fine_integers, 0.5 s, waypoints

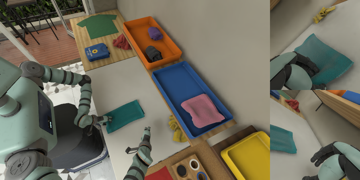R 529 -241 903, 12 24 -96, 69 68 26, 33, tips 12 16 104, 18 62 105, 3 62 105. L 333 -52 794, 14 -8 -99, -99 -6 -13, 27, tips 13 -21 103, 18 -60 105, 3 -62 104. Base. Camera 405 -358 1696, 21 46 -86, 92 -39 1
52930,-24083,90283,11767,28616,4276,3322,1245,1627,10435,1778,6198,10540,293,6221,10534,33274,-5151,79425,-22446,21288,-2404,2715,1321,-2125,10342,1780,-6045,10452,335,-6155,10420,0,0,0

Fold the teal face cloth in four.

52937,-24087,90296,11765,28616,4278,3305,1256,1600,10437,1774,6159,10536,298,6183,10528,33868,-5133,79275,-22066,20998,-2996,0,1436,-4139,9786,1723,-4506,10164,336,-5012,10280,5,3,2
